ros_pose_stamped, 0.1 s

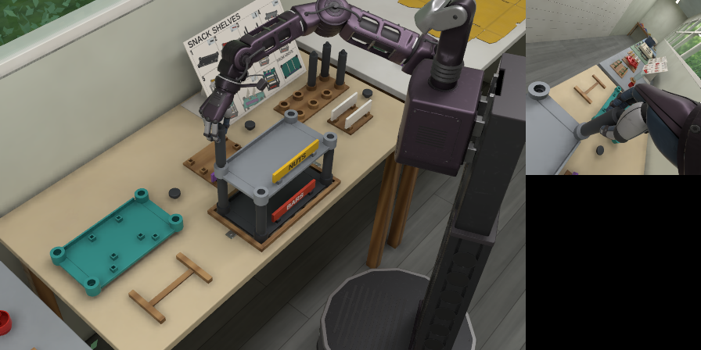R 543 166 295, 1 -1 -100, 28 96 0, 21, tips 13 21 105, 20 55 105, 6 55 106, -9 36 47, -18 35 42. Base. Camera 29 1295 1405, 23 -66 -71, -94 -34 1
pose: {position: {x: 0.5428, y: 0.1663, z: 0.2948}, orientation: {x: 0.140, y: 0.990, z: -0.002, w: 0.004}}
gripper: {position: 0.0212}
thumb: {thumb_x: 0.0133, thumb_y: 0.0214, thumb_z: 0.1047}
index: {index_x: 0.0202, index_y: 0.0552, index_z: 0.1053}
middle: {middle_x: 0.0055, middle_y: 0.0553, middle_z: 0.1056}
ring: {ring_x: -0.0086, ring_y: 0.0361, ring_z: 0.0470}
little: {little_x: -0.0184, little_y: 0.0352, little_z: 0.0425}
base: {forward: 0.0000, left: 0.0000, turn_left: 0.000}

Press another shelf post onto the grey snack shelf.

pose: {position: {x: 0.5427, y: 0.1664, z: 0.2938}, orientation: {x: 0.141, y: 0.990, z: -0.002, w: 0.004}}
gripper: {position: 0.0067}
thumb: {thumb_x: 0.0156, thumb_y: 0.0417, thumb_z: 0.0986}
index: {index_x: 0.0185, index_y: 0.0448, index_z: 0.1020}
middle: {middle_x: 0.0049, middle_y: 0.0458, middle_z: 0.1017}
ring: {ring_x: -0.0089, ring_y: 0.0355, ring_z: 0.0469}
little: {little_x: -0.0181, little_y: 0.0352, little_z: 0.0424}
